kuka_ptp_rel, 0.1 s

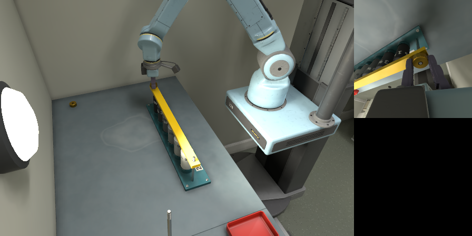R joints 23 32 0 116 -10 37 -15, 479 -178 130, 1 -1 -100, -30 -95 0, 28. Torso joints 501. Camera 710 698 736, -27 -71 -65, -94 35 0

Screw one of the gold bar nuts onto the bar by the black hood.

PTP_REL {A1 -2.57, A2 0.49, A3 -3.56, A4 -0.72, A5 3.38, A6 0.85, A7 9.26}
GRIP(18.9)
